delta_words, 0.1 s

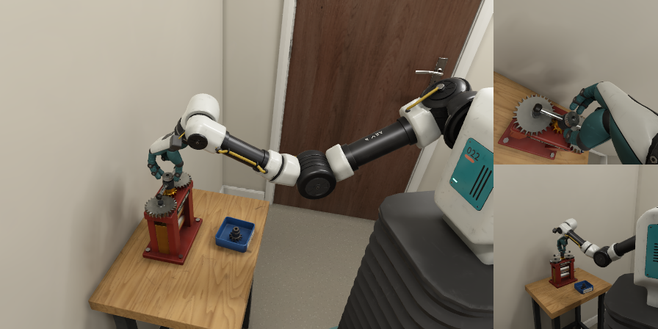R -189 545 722, 1 100 0, -95 1 31, 34, tips 15 21 124, 24 70 125, 6 71 125, -10 40 61, -21 40 56. Base. Camera 789, 3 57 82, 100 -4 0

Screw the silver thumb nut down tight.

R left 1 up 1 ccw 28 close 1t500501500i500501500m500500500r500500503l501500502 B500500500
